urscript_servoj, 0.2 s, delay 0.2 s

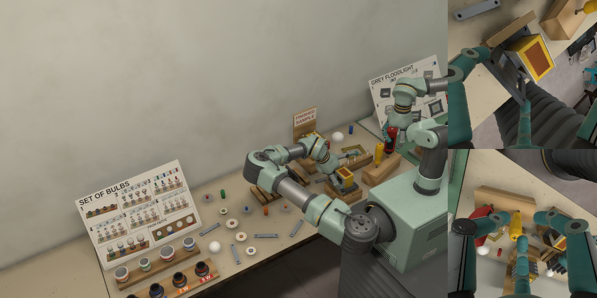R joints 128 57 -117 123 -101 102 119, 390 -281 245, 0 0 -100, 0 100 0, 38, tips 0 -27 146, 23 13 146, -23 14 146. L joints 100 23 -108 109 -95 51 -23, 449 -48 141, 0 -50 -86, 0 -86 50, 137, tips 0 112 126, 53 -24 148, -53 -24 148. Torso joints 347. Base. Camera -520 795 1344, 72 -28 -63, -44 -89 -12
servoj([2.2393, 0.9893, -2.0368, 2.1402, -1.7701, 1.7824, 2.0712]) # right
rq_move(188) # right
set_thumb([0.000, -0.027, 0.146]) # right
set_index([0.023, 0.013, 0.146]) # right
set_middle([-0.023, 0.014, 0.146]) # right
servoj([1.7435, 0.4049, -1.8833, 1.8948, -1.6545, 0.8946, -0.3953]) # left
rq_move(10) # left
set_thumb([0.000, 0.112, 0.126]) # left
set_index([0.053, -0.024, 0.148]) # left
set_middle([-0.053, -0.024, 0.148]) # left
set_torso([0.347])
set_base([0.000, 0.000, 0.0000])

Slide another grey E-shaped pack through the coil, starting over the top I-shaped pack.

servoj([2.2399, 0.9908, -2.0372, 2.1408, -1.7704, 1.7829, 2.0705]) # right
servoj([1.6798, 0.4593, -1.9217, 1.9028, -1.6924, 0.8529, -0.4301]) # left
rq_move(37) # left
set_index([0.032, -0.021, 0.148]) # left
set_middle([-0.032, -0.021, 0.147]) # left
set_base([0.000, 0.000, 0.0003])
